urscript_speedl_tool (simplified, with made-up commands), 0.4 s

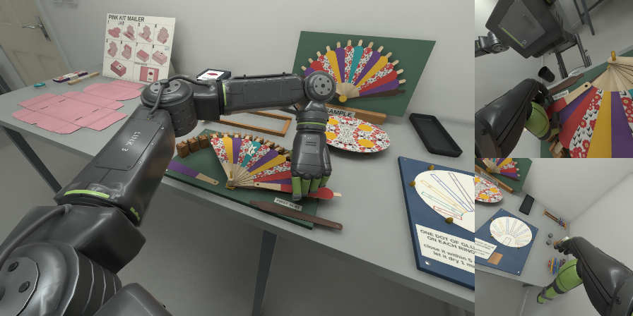R 556 87 34, 0 100 0, 58 0 82, 96, tips 15 -12 123, 21 106 124, 4 106 125, -13 107 122, -28 104 102. L 131 368 323, 2 100 -5, 19 5 98, 10, tips 17 -28 107, 18 -63 109, 7 -43 70, -9 -41 61, -21 -40 56. Base. Head 35 40. Camera 1250, 0 64 77, 100 0 0

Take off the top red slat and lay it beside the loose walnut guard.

right: speedl(in_tool([-0.001, 0.000, 0.001, 0.00, 0.00, 0.00]), a=5)
right: rq_move(0)
right: set_thumb([0.000, 0.000, 0.000])
right: set_index([0.000, 0.000, 0.000])
right: set_middle([0.000, 0.000, 0.000])
right: set_ring([0.000, 0.000, 0.000])
right: set_little([0.000, 0.000, 0.000])
left: speedl(in_tool([-0.001, 0.000, 0.000, 0.00, 0.00, 0.00]), a=5)
left: rq_move(205)
left: set_thumb([0.001, 0.017, 0.002])
left: set_index([-0.002, -0.024, 0.002])
left: set_middle([0.000, 0.000, 0.003])
left: set_ring([0.000, 0.000, 0.003])
left: set_little([0.000, 0.000, 0.003])
set_base([0.000, 0.000, 0.000])
set_head([0.00, 0.00])
